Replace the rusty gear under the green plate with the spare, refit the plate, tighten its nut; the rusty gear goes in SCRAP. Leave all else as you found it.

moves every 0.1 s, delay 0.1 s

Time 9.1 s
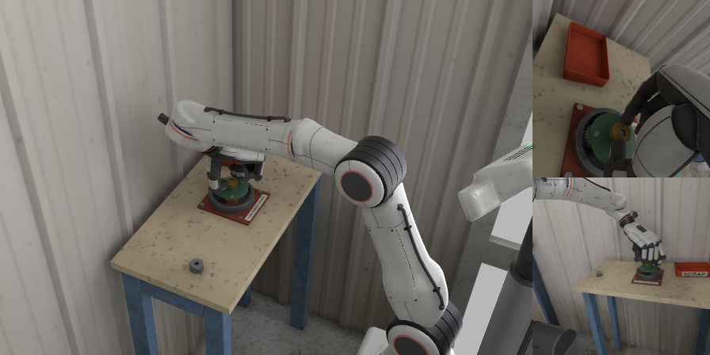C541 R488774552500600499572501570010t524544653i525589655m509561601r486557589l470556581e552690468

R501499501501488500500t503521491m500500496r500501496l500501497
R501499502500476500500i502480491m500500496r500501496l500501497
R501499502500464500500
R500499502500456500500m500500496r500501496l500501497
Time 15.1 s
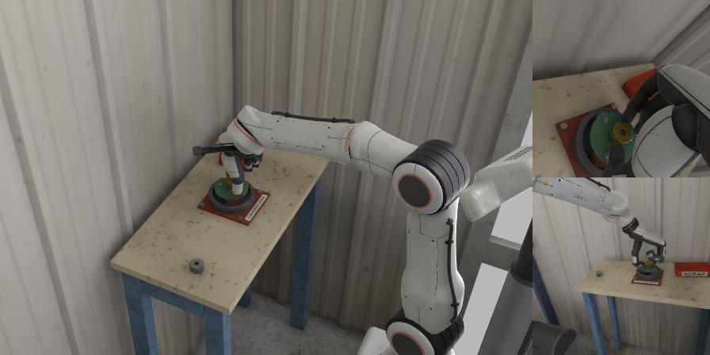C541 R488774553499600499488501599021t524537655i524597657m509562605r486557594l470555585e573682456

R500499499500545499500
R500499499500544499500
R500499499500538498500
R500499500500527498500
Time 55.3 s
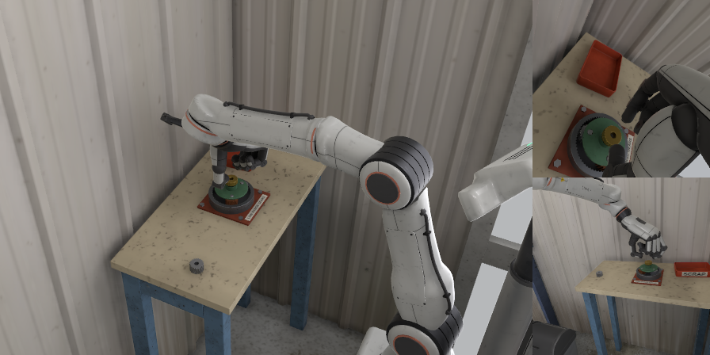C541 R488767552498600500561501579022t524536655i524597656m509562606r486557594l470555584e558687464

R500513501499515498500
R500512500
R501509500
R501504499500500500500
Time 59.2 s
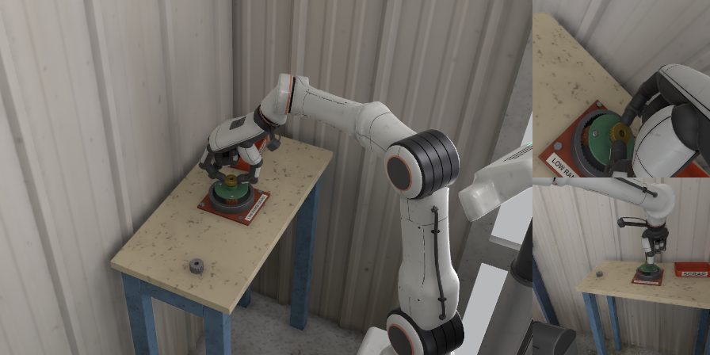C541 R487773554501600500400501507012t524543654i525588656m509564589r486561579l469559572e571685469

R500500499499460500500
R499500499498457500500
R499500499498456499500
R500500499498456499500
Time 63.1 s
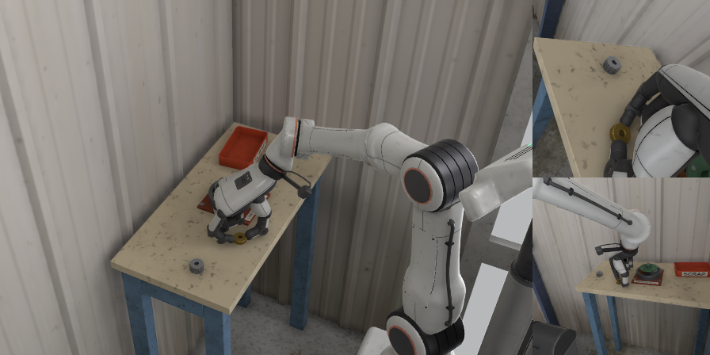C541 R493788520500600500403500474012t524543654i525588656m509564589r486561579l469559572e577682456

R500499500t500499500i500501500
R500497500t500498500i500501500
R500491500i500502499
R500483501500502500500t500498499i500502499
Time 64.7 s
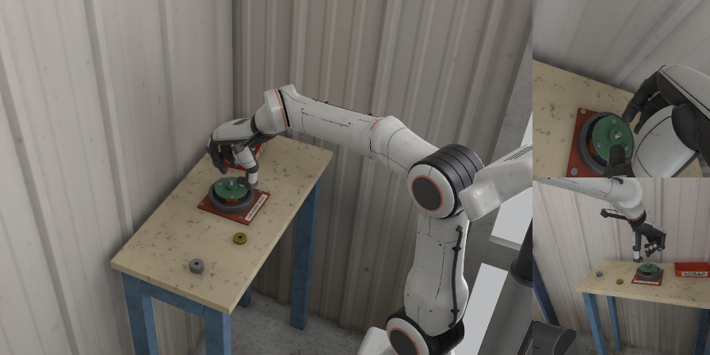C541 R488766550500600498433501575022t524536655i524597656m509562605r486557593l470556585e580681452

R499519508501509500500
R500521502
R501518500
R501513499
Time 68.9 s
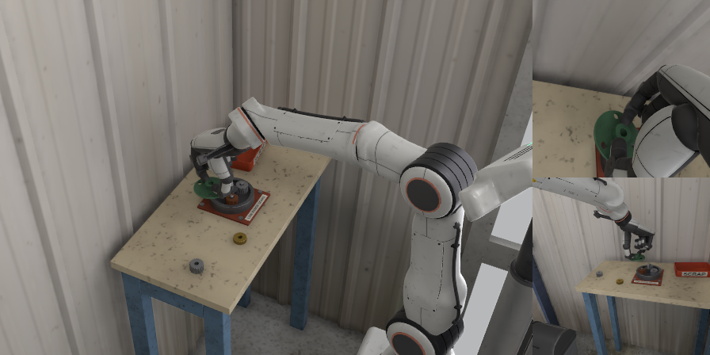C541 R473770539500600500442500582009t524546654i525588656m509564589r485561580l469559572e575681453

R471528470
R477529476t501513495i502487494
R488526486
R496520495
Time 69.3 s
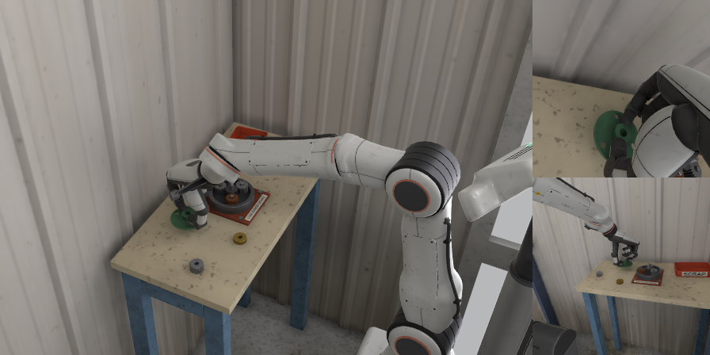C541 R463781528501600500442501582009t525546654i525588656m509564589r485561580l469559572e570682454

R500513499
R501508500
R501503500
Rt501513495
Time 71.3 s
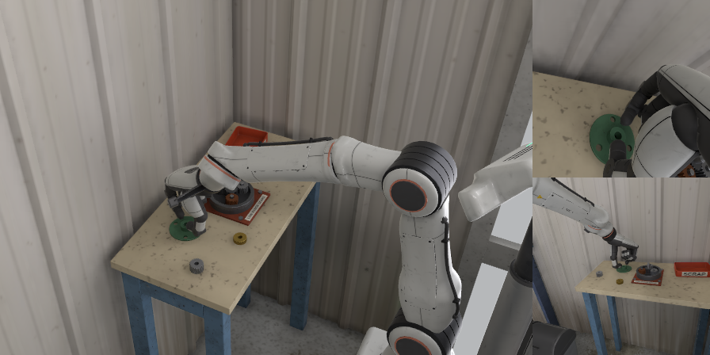C541 R463780529500600499442500582016t524541655i525593656m509564590r485560580l469559573e570682454

R513477511m500499508r500499507l501497508
R513484512t500498500m500500509r500499505l500499505
R509492508m500500508
R504497503m500499507r500500503l501500502
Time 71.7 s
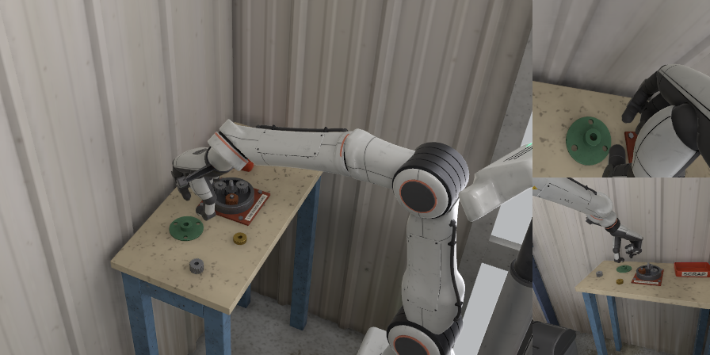C541 R467773533500600499442500581023t523536655i524597656m509562600r486558587l469556580e573682453

Rr500500503l501500502
R500499500r500500503l501500502
Ri500501501r500500502l500500502
Rt501497505i499506507r500499502
Rt500484517i497521519r500499502l501499502
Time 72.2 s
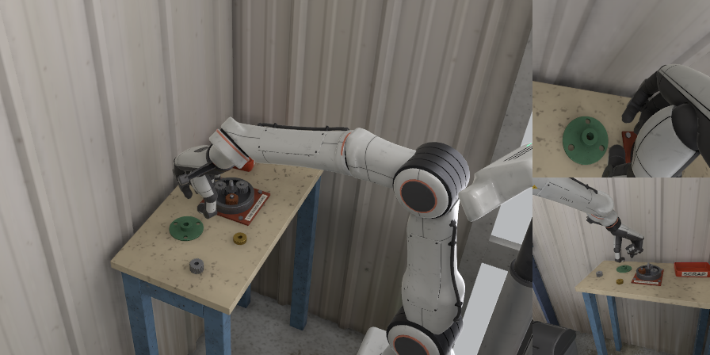C541 R468773533500600499442501582022t524536655i524597656m509561605r486558591l469556582e574682453

Rt501468522i497539520r500499502
Rt499459515i499538512
Rt498464504i501528501
hold
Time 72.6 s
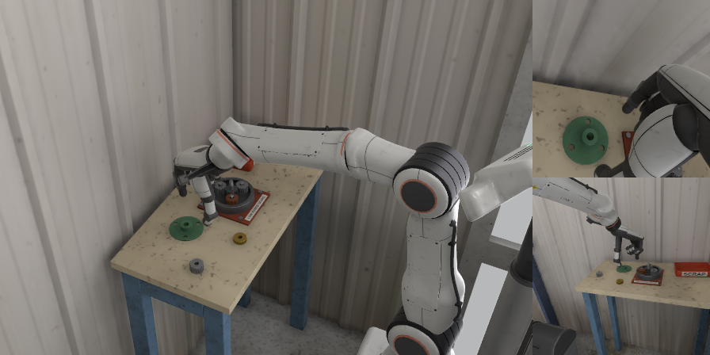C541 R467773533500600499442501582072t524505677i520636678m509561605r486557593l470555584e574682453

Rt498491498
hold
Ri500501500
hold
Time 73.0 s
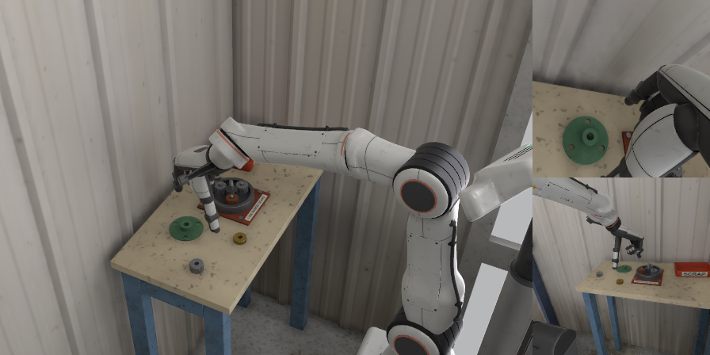C541 R467773533500600499442501582099t522485675i521648676m509561605r486557593l470555584e574682453

hold
R503498501500497500500t500507502i500498501
R505497503500493500500t500513502i500494502
R507496504500492500500t500517501i500489501
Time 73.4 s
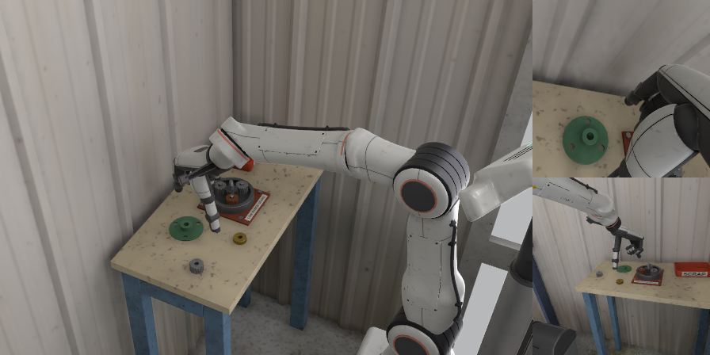C541 R468773534500600499439501579095t521487676i521647677m509561605r486557593l470555584e574682453

R507496503500492500500i500490501
R506496503500492500500t500509500i500489500
R506497504500492500500t500511500i500489500
R507497504500492500500t500515500i500489500
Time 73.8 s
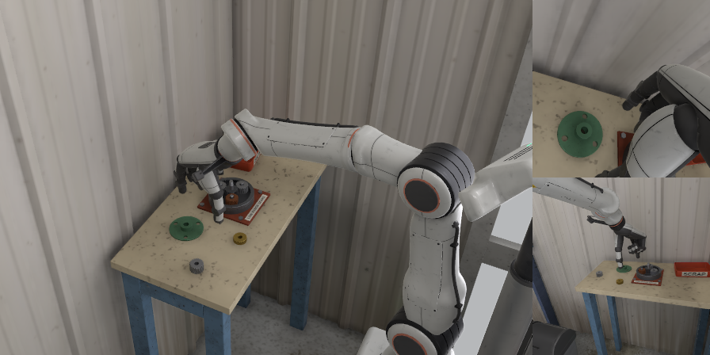C541 R470771535500600499431501572074t522503677i522635678m509561605r486557593l470555584e576681453

R507496503500492500500i500489500
R506496503500492500500t500510500i500489500
R506497504499492500500t500510500i500489500
R506497504499492500500t500509500i500489500
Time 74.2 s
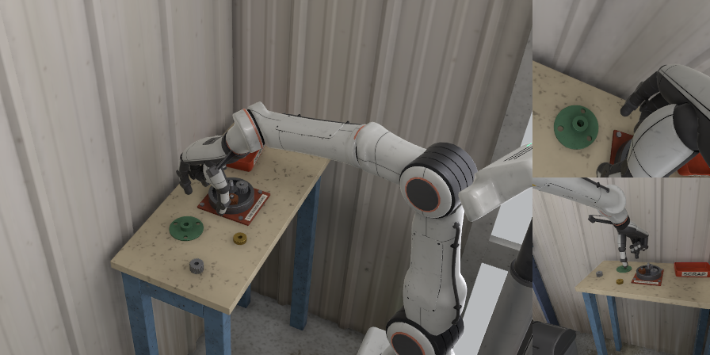C541 R473770537501600500422501563052t522517677i522620678m509561605r486557593l470555584e576681453

R506497503500492501500t500509500i500488500
R506497503500492501500t500508500i500488500
R507497504500492500500t500509500i500487500
R507497504500492500500t500509500i500488500
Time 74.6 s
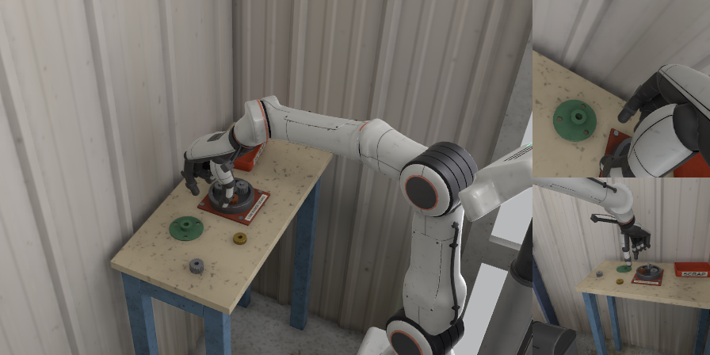C541 R476769539500600499414500551031t522530677i522603678m509561605r486557593l470555584e577681454

R506497503500492500500t500508500i500494500
R506497503500492500500t500503500i500496500
R506497503500492500500t500499500
R506497503499491500500t500504499i500492498m500500499r500501499l500500499
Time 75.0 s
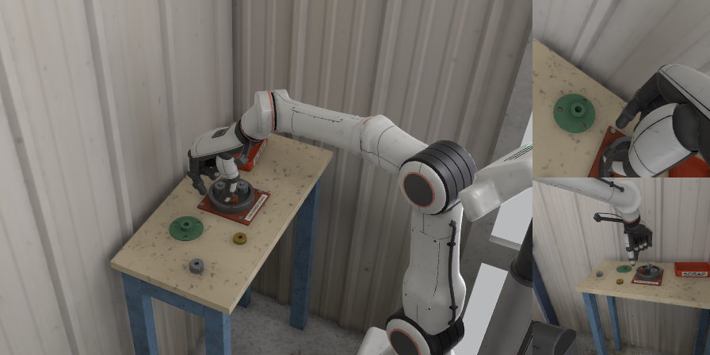C541 R478768540500600500409500541019t521538677i522595678m509561605r486557593l470555584e576682455

R506498504499492500500t500502500i500499500m499500500r500501501l500500501
R506498504500492500500t500505499i500495499r500501500l500501500
R506498503500492500500t500500501i499503500r500500501l500500501
R506498503500492500500i499502500
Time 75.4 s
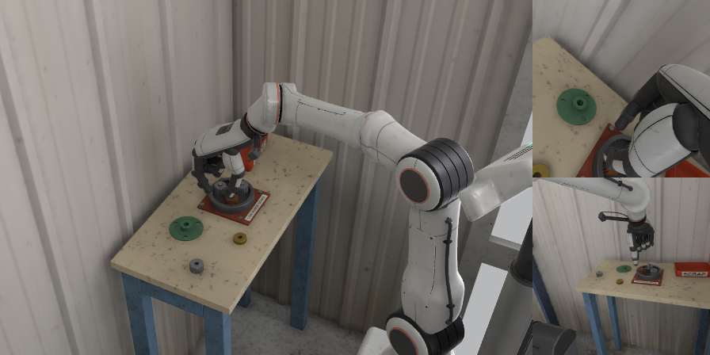C541 R480767542500600500404500529015t522540676i522592678m509561605r486557593l470555585e576682457

R506498503500492500500t500499500
R506498503499492500500
R506498503499491500500i500501500
R507499504500491500500
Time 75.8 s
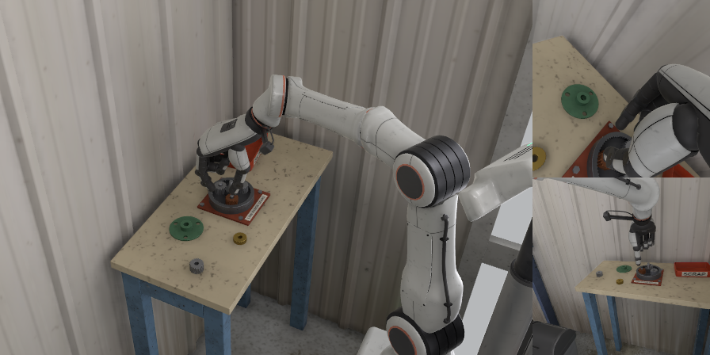C541 R483767543500600499401500515016t522540676i522593678m508562605r486557594l469555585e574683461

R506499504500492500500i501501500
R506500503500492499500m499500500
R506501503500492499500
R506501503499492500500
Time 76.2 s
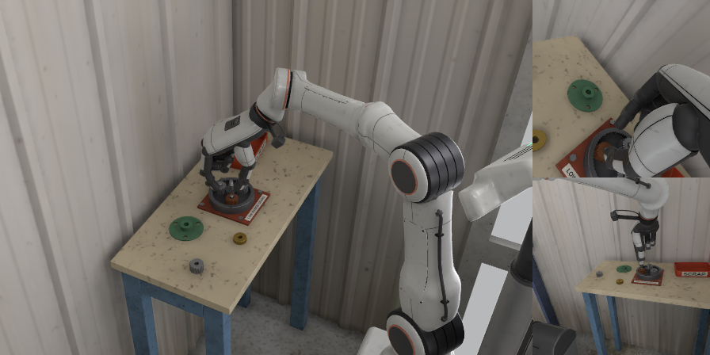C541 R485766545500600500400500503016t522540676i523593678m508562605r486557594l469555585e573683463

R506504503499492500500
R505507502500494500500m499500500
R503510500500497500500
R501511500
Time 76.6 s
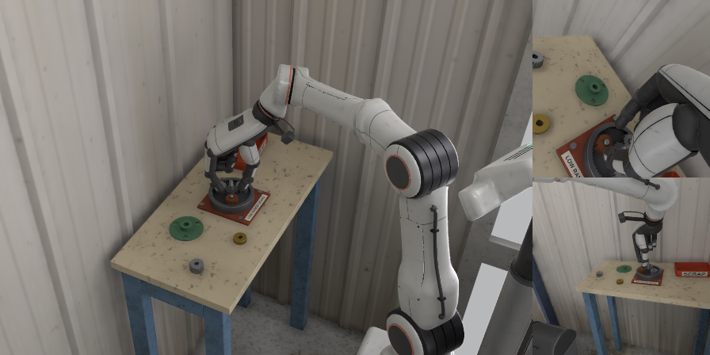C541 R487768546500600500400500492016t522540676i523593678m508562605r486557594l469555585e572684467

R500510500
R500509499i501500500
R501509499m499500500
R501509500
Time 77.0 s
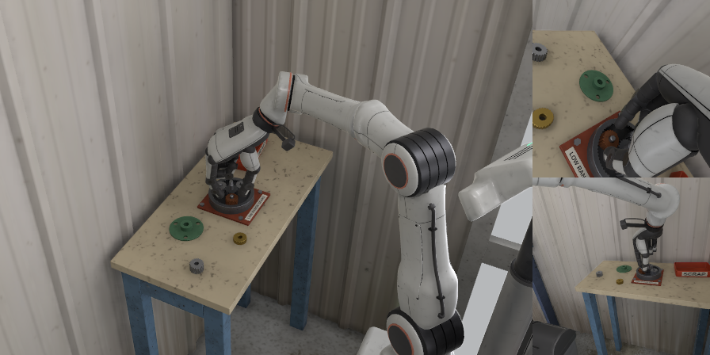C541 R487773546500600499400500491016t522540676i523593678m507562606r486557594l469555585e571685468

R500507500i501500500
R500504499i500501500m499500500
hold
Ri499503501
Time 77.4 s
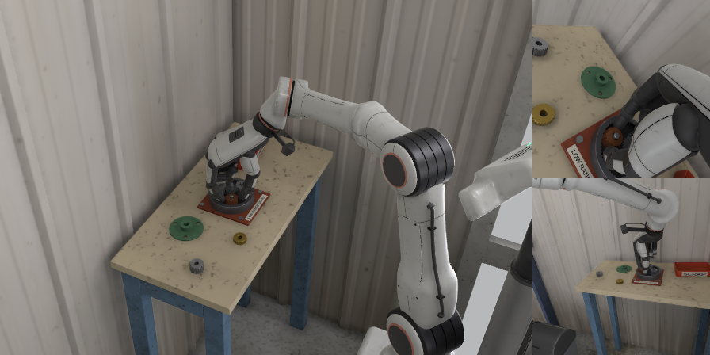C541 R487776546500600500400500491015t522540676i525591677m506562606r486557594l469555585e571685469

Rm499500500
Rt500502501i499500501
Rt500504500i499499500m501500500
Ri499498500
Rt500505500i499497500
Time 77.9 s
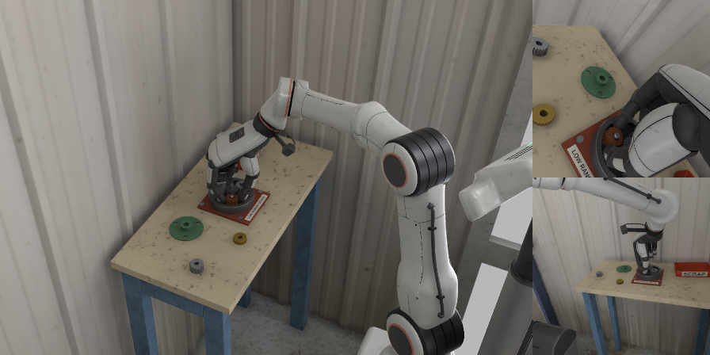C541 R488776546500600500400500492012t521542677i524590678m507561605r486557594l469555585e571685469

Rt500503499i499499499m501500500
Rt501509498i500493498m501500497r500500497l501501497
Rt501515496i501487496m501500495r500500496l501501496
Rt501514496i501488496r500500496
R501498500t501512497i500491497m501500495r500500496l501501496
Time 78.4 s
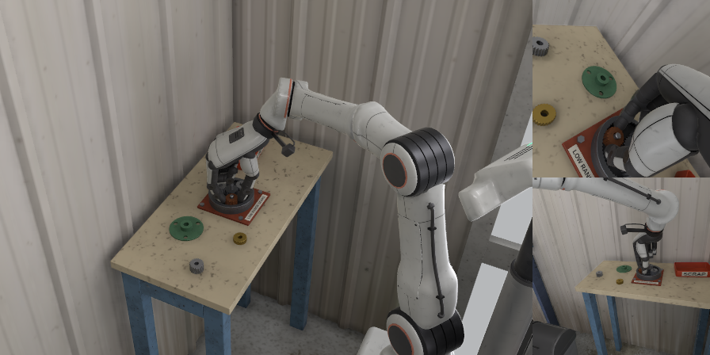C541 R488776546500600500400500491010t521544676i524589677m508562603r486557591l470556582e571685469

R500493500t502509498i500493498m501500496r500500496
R500487500t501505499i499496499m501500496r500500496l501501497
R500483499t501506499i500495499m500500496r500501496l500501497
R500481500t500509498i500493498m500500496r500501496l500501497
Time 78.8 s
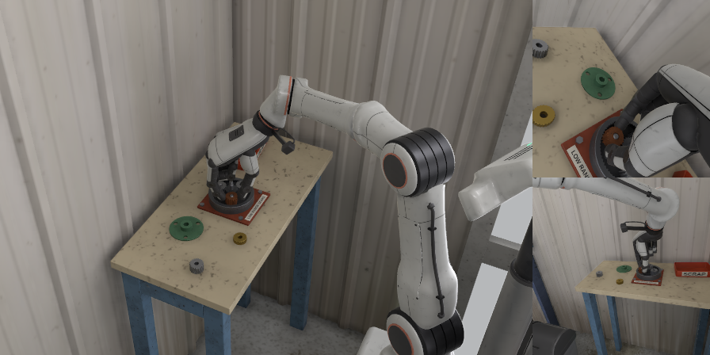C541 R488774546500600500400500491010t522544676i522590677m509562597r486557587l470557578e571685468

R501477502500502500500t500511497i501491498m500500496r500501496l500501497
R501474506500506500500t501512496i502489497m500500496r499501496l500501497
R503476517500514500500t501513496i502487496m500501496l500501497
R504483529500524500500t501514496i502485496r499502498
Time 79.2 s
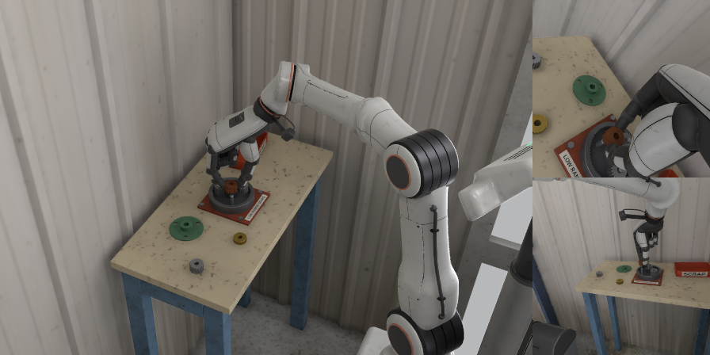C541 R488763549500600500400500498009t521545676i522590677m509562591r486558581l470559574e573684466

R505491538500531500500m500502498
R506497542500535500500t501515496i503484496r500502499l500500499
R506502542501536500500r500502499
R505505540502534500500
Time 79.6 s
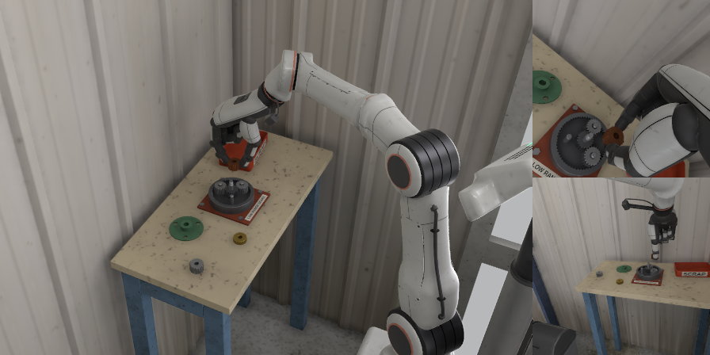C541 R490761565501600497411502545010t521545676i522589678m509564589r486560580l469559572e572684468

R505506538502532500500
R505507536502530500500
R504508535502529500500
R504509535502530499500
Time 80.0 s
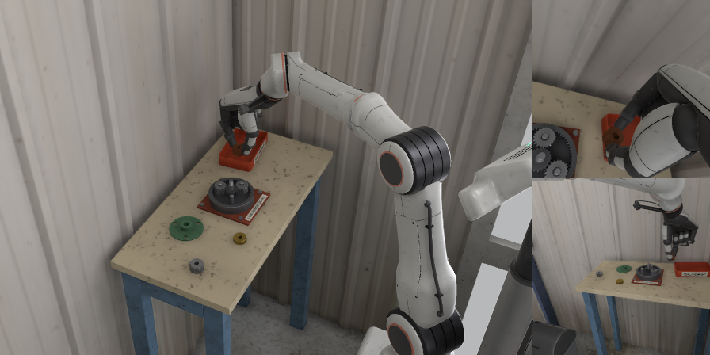C541 R492764582499600497441502581010t520545676i523589678m509564589r486561579l469559572e568687473

R504511536502531499500
R504510533502528499500
R503508525502521499500
R502504515502513499500
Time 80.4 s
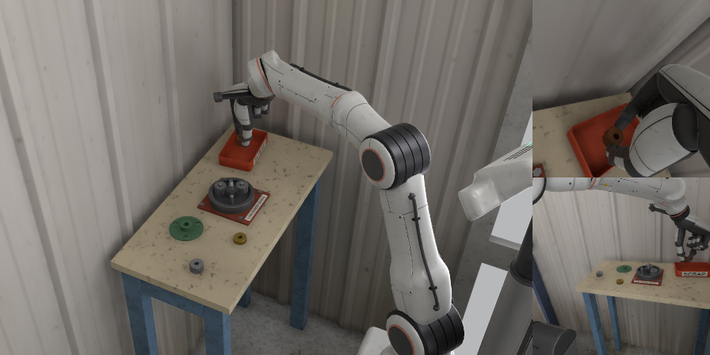C541 R493769597499600498480502598010t520545676i523589678m509564589r486561579l469559572e561692481

R501501506502506499500
R501499501
hold
hold
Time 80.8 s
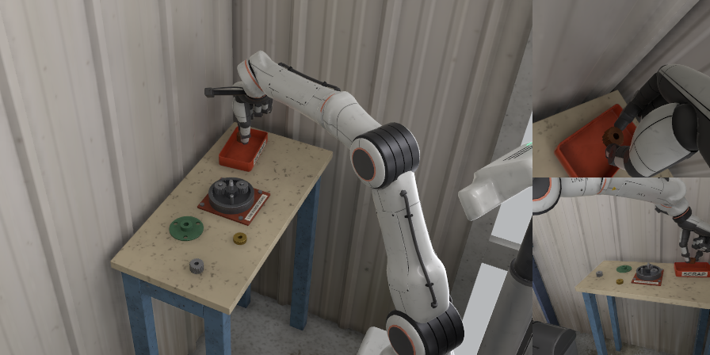C541 R493770600499600499489501599010t520545676i523589678m509564589r486561579l469559572e560693482

R500509498
R501519498
R501521499
R501517500
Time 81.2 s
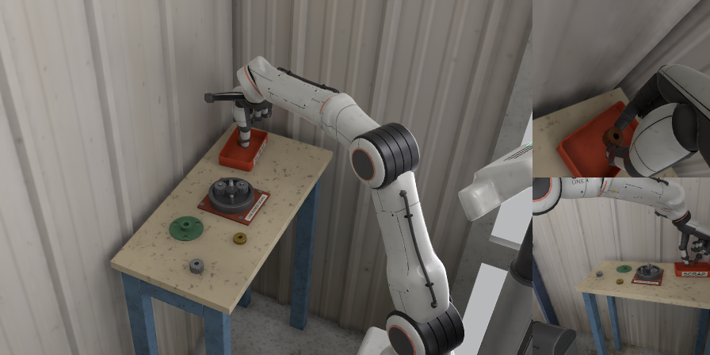C541 R494775600500600499488501599010t520545676i523589678m509564589r486561579l469559572e560693483

R500513499
R501510499
R501504499
hold
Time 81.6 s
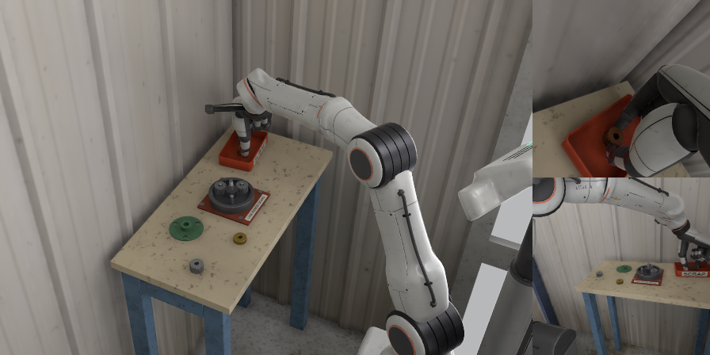C541 R493781600500600499488501599010t520545676i523589678m509564589r486561579l469559572e559694484

hold
Rt501508498i501492498
R501500499t500501500i500499500
R501499499t500499500i500501500
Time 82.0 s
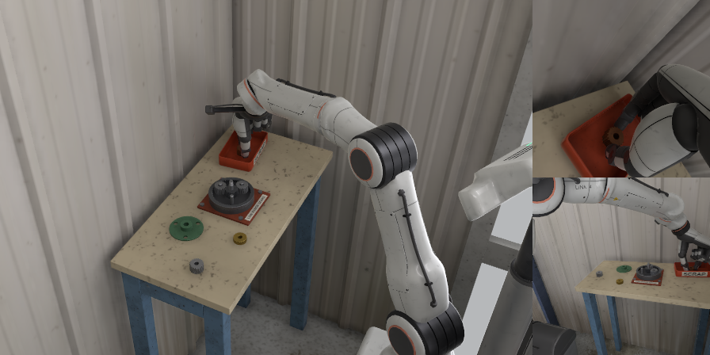C541 R493781600499600500489500599011t520544676i523589678m509564589r486561579l469559572e559693484

R501498499t500499500i500502500
R500492499t500498500i500502500
R500485499t500498500i500503500
R501480499t500496500i500504500
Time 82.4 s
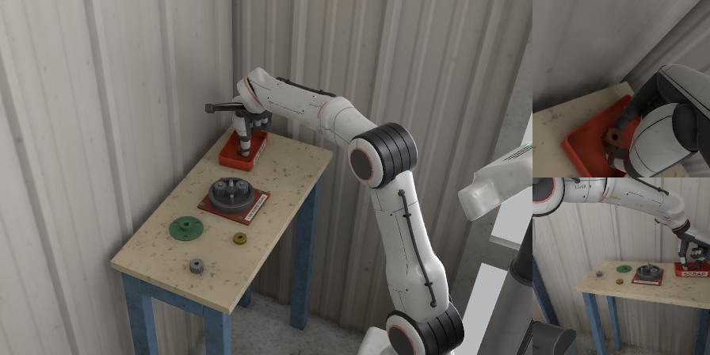C541 R493778600500600499489501599015t520542676i523592678m509564589r486561579l469559572e559693483

R501479499500499500500t501496500m500498506r500498505l501498504
R499478494500497500500i499502500m500497510
R497477486500494500500m500498512r500497510l501497509
R494478470500488500500t501499500i499501500m500500509r500499506l500499505
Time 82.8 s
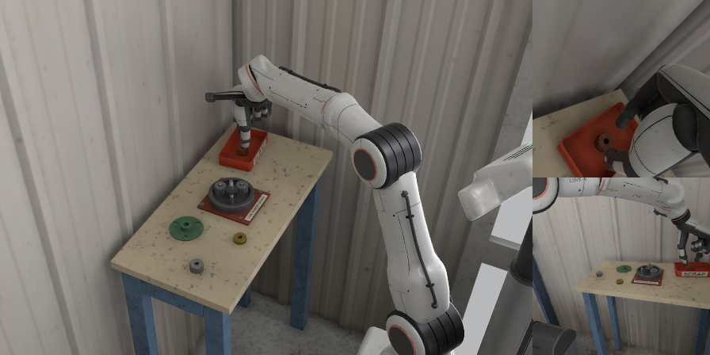C541 R493770598500600500485500599019t521538676i523595678m509561596r486559584l469557576e560692482

R490481456500481500500m500500503r500500505
R488486447500478500500i499500500m499500503r500500503l501500502
R487492443499476500500m499500503r500500503l501500502
R487496443499475500500r500500503l501500502
